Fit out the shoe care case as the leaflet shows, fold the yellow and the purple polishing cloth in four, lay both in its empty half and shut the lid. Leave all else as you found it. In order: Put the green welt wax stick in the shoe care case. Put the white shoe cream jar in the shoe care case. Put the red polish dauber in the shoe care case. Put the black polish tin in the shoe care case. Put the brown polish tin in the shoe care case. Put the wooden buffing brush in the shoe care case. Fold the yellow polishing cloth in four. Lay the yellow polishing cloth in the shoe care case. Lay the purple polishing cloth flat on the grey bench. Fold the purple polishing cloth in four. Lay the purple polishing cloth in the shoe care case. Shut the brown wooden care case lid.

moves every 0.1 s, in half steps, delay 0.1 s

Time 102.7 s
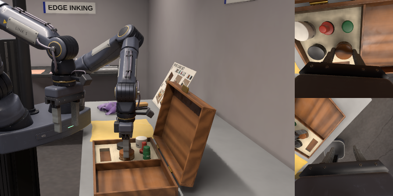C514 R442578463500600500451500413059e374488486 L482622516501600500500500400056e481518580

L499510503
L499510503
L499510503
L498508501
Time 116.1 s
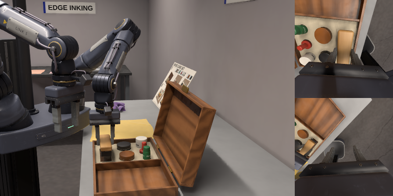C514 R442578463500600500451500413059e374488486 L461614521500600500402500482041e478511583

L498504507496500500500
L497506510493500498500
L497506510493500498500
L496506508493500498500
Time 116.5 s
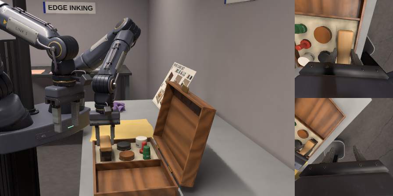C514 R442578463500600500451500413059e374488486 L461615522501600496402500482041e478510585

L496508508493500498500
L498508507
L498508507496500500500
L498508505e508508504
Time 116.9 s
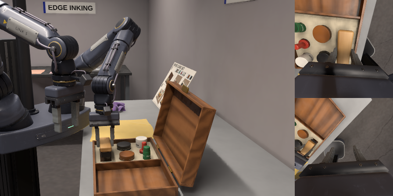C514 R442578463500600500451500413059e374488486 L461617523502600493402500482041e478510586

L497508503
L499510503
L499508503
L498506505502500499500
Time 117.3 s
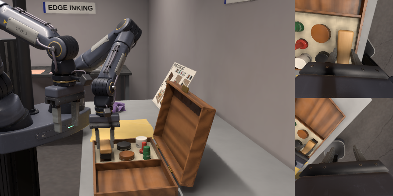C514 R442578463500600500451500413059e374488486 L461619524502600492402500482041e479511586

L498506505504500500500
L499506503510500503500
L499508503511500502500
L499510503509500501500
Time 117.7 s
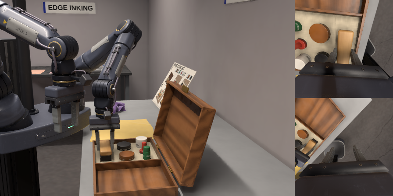C514 R442578463500600500451500413059e374488486 L461620524501600496402500482041e480512584

L499512503504500500500
L499512503
L499510503
L499508503502500499500
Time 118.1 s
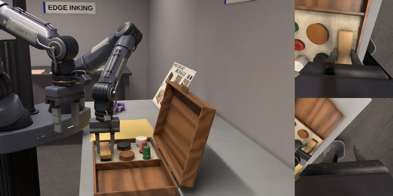C514 R442578463500600500451500413059e374488486 L461623523500600499402500482041e480515582

hold
hold
L499498503
hold
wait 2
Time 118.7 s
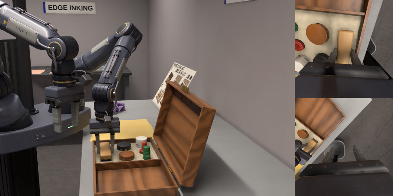C514 R442578463500600500451500413059e374488486 L461623523500600500402500482041e480515581

hold
hold
R499498503500500500485 L499500503500500500510
L497500503500500500509
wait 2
L499500503
hold
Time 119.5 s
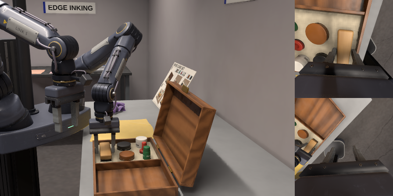C514 R442578463500600500451500413049e374488486 L460623524500600500402500482050e480515581

L501492502
L499476503
L498454501
L498430501
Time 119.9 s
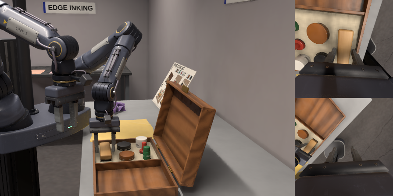C514 R442578463500600500451500413044e374488486 L460621524500600500402500482050e480514582

R498500507 L501414502
R497502516 L506404504500496500500
R496508542500502500500 L518418508500486500500e487468545
R491520580500504500500 L535444515501474502500
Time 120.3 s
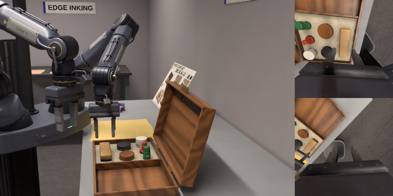C514 R442578464500600500451500413044e374487486 L461605524501600500402501481050e476505589

R492528610500506500500 L550474520501464502500
R490530621500508500500 L557488521500460500500
R490530623500508500500 L557492521500460500500
R489530624499506498500 L555494522500460500500
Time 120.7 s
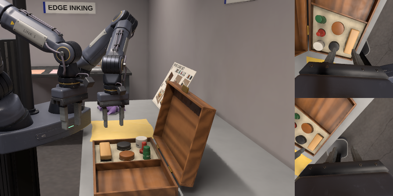C514 R440584484499600500447500415044e373485491 L470597527500600500409500460050e475502596

R489532624500506500500 L557494521500460500500
R489532626500506500500 L556494520500458500500
R492528616502506499500 L554494518500462500500
R490526606502506499500 L547496519500466500500
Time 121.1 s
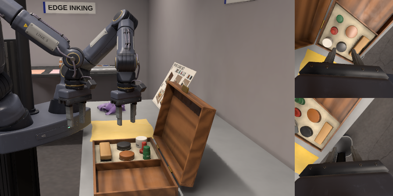C514 R439590509500600499443499418044e378483497 L482596531500600500424499435050e475501600

R490520583502506499500 L537496514500472500500
R494514558 L525496510499482498500
R496508534 L513496506499490498500
R497504516 L505498502
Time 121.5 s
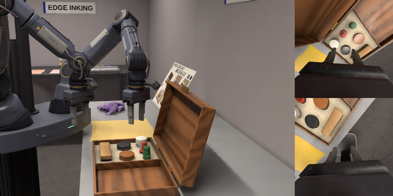C514 R437595526500600500440500420044e384483504 L491596534499600499438499421050e475501602

L500498500500498500500
R498498501500500500500
hold
hold
hold
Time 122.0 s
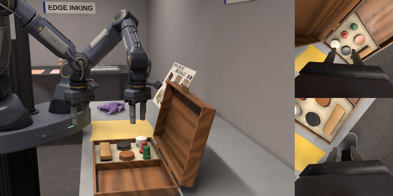C514 R437595528500600500440500420044e385483504 L491596534500600499440499420050e475501603

hold
R499498498 L497498499
hold
R497500499
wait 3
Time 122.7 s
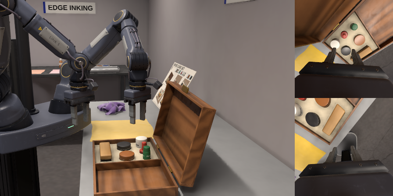C514 R437595528500600500440500420044e385483504 L491595534500600499440499420050e475501602

B499501505
B497502515
B495503527
B493505539
B491506549
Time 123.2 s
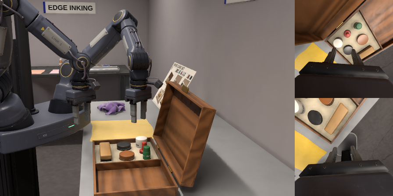C514 R439595532500600500444500417044e387483506 L492595540500600499443499418050e473501608

B490507559
B488508567
L497500499 B487509573
B485510579
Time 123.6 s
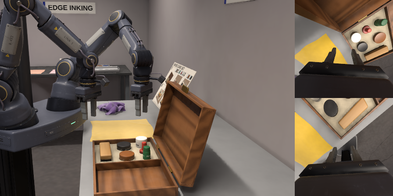C514 R443595547500600500458500409044e397483514 L495595564500600499457499410050e465501628

B485510582
B485510583
B485510583
B486510580
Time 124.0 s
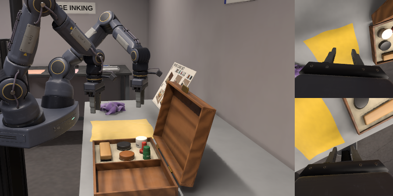C514 R445595571500600500479500402044e407483528 L492596599500600499479499402050e448501654

B487509575
B488508569
B489507561
B490506551
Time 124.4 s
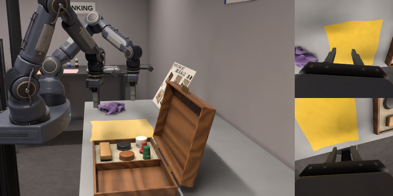C514 R442595593500600500501500400044e415483542 L482596630500600499501499400050e427501675

B492505541
B495504530
B497503518
hold
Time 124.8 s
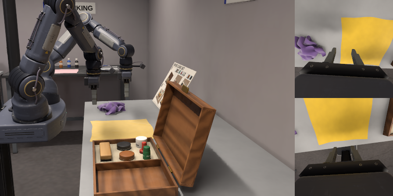C514 R438595605500600500513500401044e417483551 L472596647500600499513499401050e413501684

hold
hold
L497498499
hold
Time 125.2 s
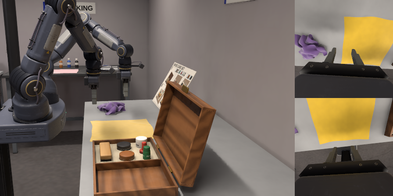C514 R437595606500600500515500401044e417483552 L472596648500600499514499401050e412501685

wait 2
R497510499 L508510488500500500494
R497524499 L523524475
R499540498 L538540458
R500552500 L549550448
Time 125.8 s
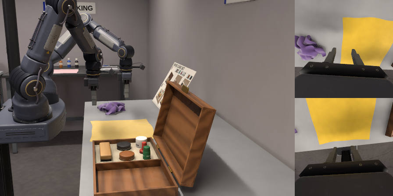C514 R437598606500600500515500401044e418484554 L474598646500600499514499401050e415503684

R497560499 L556558439502498499500
R497560499 L556560439
R497560499500498500500 L558560438
R498562501 L558562438
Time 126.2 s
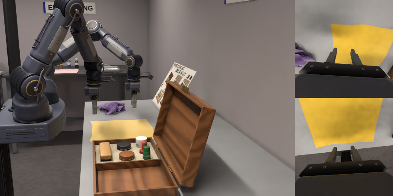C514 R437609606500600500515500401044e424488561 L485609635500600500515500401044e429513675

R498562501 L558562438
R498560501 L557560440499498498500e549576443
R497554499 L548554450e539572451
R498546501 L537548461
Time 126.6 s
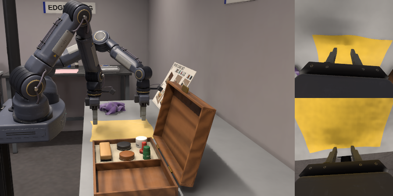C514 R437622606499600499516500401044e429494571 L497622622500600500515500401044e440528663

R498534501 L519532478
R498524501 L507522491
L499510498
R498502501
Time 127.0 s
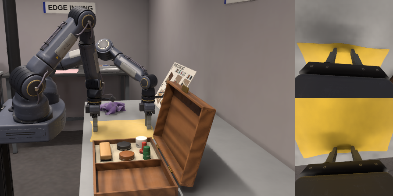C514 R437630606500600500516500401044e431499578 L502630617500600500516500401044e444536657

hold
hold
R497502499 L498502501
L498504501
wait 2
R499504498500500500490 L498504501500500500490
R499504498500500500490 L498504501500500500490
R497504499500500500490 L498504501501500502490
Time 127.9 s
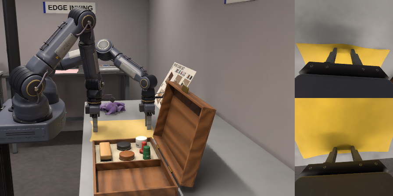C514 R437631606500600500516500401044e432499578 L502630617501600500516500401044e444536657

R497504499500500500490 L496504500501500502490
R497504499500500500490 L496504500500500500490
R497504499500500500490 L496504501500500500490
R497504499500500500490 L496504501500500500490
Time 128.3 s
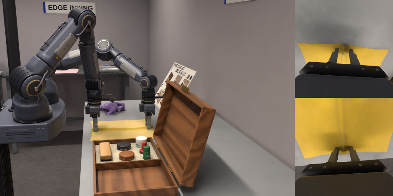C514 R437631606500600500516500401029e432499578 L502630617500600500516500401034e444537657

R497504499500500500490
R497504499500500500490
R497504499500500500492
R499504498500500500495 L497504499501500502490
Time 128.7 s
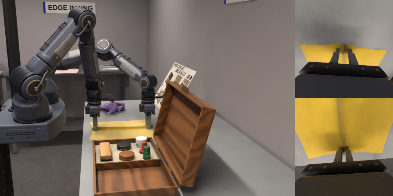C514 R437631607500600500515500401009e431499579 L502630617501600500516500401024e444536657

L497504499501500502490
L496504501500500500490
L496504501
hold
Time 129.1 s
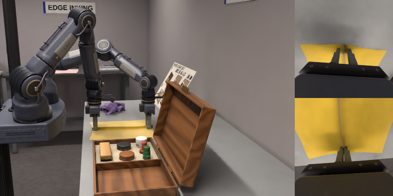C514 R437631607500600500516500401002e432499578 L502630617501600500516500401023e444536657

L497504499501500502493
L497504499501500502493
L496504500501500502495
L496504501
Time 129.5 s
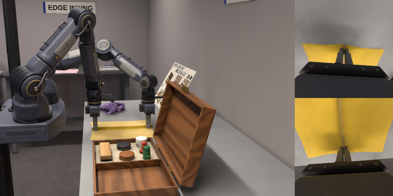C514 R437631607500600500515500401002e432499578 L502630617500600500516500401005e444537656

hold
hold
hold
L496504501500500500500
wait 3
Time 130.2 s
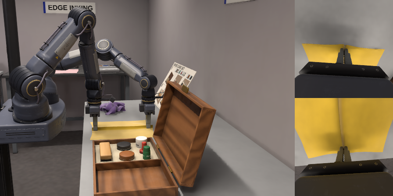C514 R437631607500600500515500401002e432499578 L502630617501600500516500401002e444536656

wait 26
R497486499 L496486501
R497466499 L496466500
R499444496499498498500 L497442497
R498428494 L498428494
R499420485 L500420487
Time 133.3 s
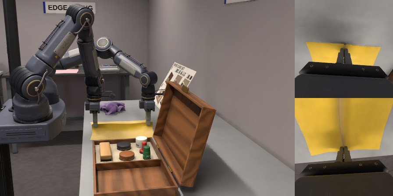C514 R437626607500600500516500401002e429495573 L502626617500600500516500401002e443533657

R502416476 L502416476
R504414466 L504412464e494478479
R505412457 L505410457
R504412454 L505410456501500502500
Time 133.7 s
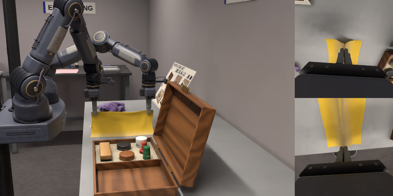C514 R438607602501600500516500401002e422486557 L503607612500600500516500401002e441526654

R504420460 L504418460
R499470492 L499468492
R495520527 L495520527
R492556552e550522567 L492556554
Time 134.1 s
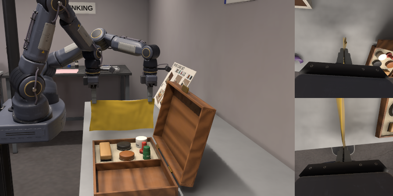C514 R439593595501600501516500401002e413481544 L504593605499600501516501401002e439522648

R489566562 L489566562
R488564564 L487564562
R486562565 L486564565
R488560564 L486560565
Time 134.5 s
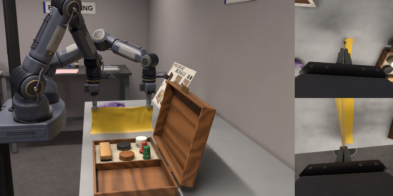C514 R437606606500600499516499401002e422486559 L502606617499600500516501401002e439524657

R487558562 L487558562
R489554557 L489552557e499522543
R490550553 L490548553
R490546548 L488546549
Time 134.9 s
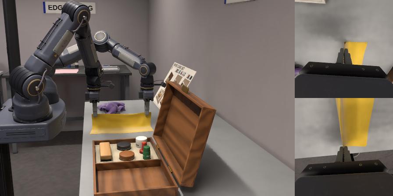C514 R435618619500600499516499401002e427494576 L500618630499600500516500401002e439527666

R490542547 L490544547
R491536540 L491536540
R494528530 L492528531
R497514516 L496514517
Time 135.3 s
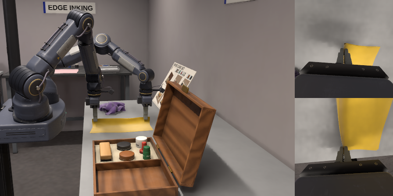C514 R434627629500600499516499401002e428501588 L498627639499600500516500401002e439530672

R498504505 L498504505
hold
hold
hold
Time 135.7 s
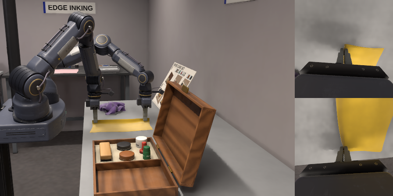C514 R433629631500600500516500401002e428503591 L498629642499600500516500401002e438531674

R499498498500500500520 L499498498500500500520
hold
hold
hold
hold
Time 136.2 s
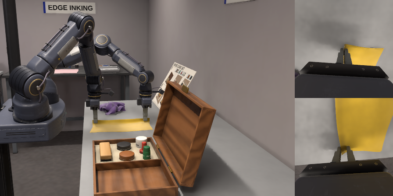C514 R433629631500600500516499401022e428503591 L498629642499600500516500401002e439531674

hold
R497494499 L498494501
R497480503 L497478503
R498462507 L496460508500502500500
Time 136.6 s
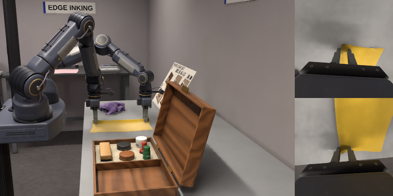C514 R433628631500600500516499401022e428503590 L498629642499600500516500401022e438531674

R501448508500496500500 L493446509500506500500
R507442502500486500500 L486442509500514500500
R522452485500468500500 L474452503500530500500
R538464471500454500500 L464464496500546500500
